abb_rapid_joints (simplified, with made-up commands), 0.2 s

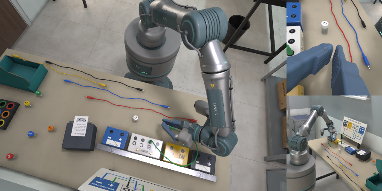R joints -46 52 78 -31 96 -21, 469 276 96, -7 -81 -59, -98 17 -11, 5. Torso joints 114. Base. Camera 712 258 830, -39 -16 -91, -45 89 4
MoveAbsJ [-46.1,52.2,78.1,-30.5,95.6,-20.6], v10, fine, tool0;
g_MoveTo 4.8;
Set_torso [113.5];
Set_base [0.0,0.0,0.0];

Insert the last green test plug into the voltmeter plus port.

MoveAbsJ [-46.7,51.5,79.6,-30.9,95.4,-20.9], v30, fine, tool0;
g_MoveTo 7.4;
